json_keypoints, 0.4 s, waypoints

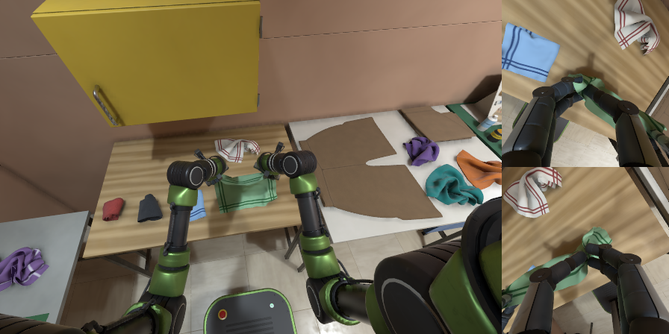R 547 -139 976, 36 -2 -93, -48 -86 -17, 0, tips 0 -7 142, 12 8 144, -12 9 144. L 557 47 978, 36 -1 -93, 46 -87 19, 0, tips 0 5 143, 12 -6 145, -12 -6 145. Base. Head -9 54. Camera 105 -11 1654, 57 -9 -81, -15 -99 0
{"right": {"points": [504.4, -137.1, 1088.0, 552.0, -130.7, 977.6, 542.5, -147.9, 974.3], "thumb": [0.0, -6.9, 142.4], "index": [11.5, 8.2, 144.4], "middle": [-11.5, 9.3, 144.3]}, "left": {"points": [513.4, 48.4, 1089.9, 561.2, 38.2, 979.8, 552.0, 55.6, 976.0], "thumb": [0.0, 5.3, 142.9], "index": [11.5, -5.5, 144.7], "middle": [-11.5, -6.2, 145.0]}, "base": [0.0, 0.0, 0.000], "head": [-0.152, 0.951]}

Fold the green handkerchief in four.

{"right": {"points": [539.1, -139.7, 1056.6, 590.7, -133.0, 948.0, 581.6, -150.4, 944.4], "thumb": [0.0, -1.0, 139.6], "index": [11.5, 3.2, 142.5], "middle": [-11.5, 4.2, 142.4]}, "left": {"points": [549.3, 46.9, 1059.6, 600.1, 36.2, 951.0, 591.6, 53.8, 947.0], "thumb": [0.0, 0.4, 140.8], "index": [11.5, -1.6, 143.2], "middle": [-11.5, -1.6, 143.0]}, "base": [0.0, -0.1, 0.000], "head": [-0.152, 0.949]}
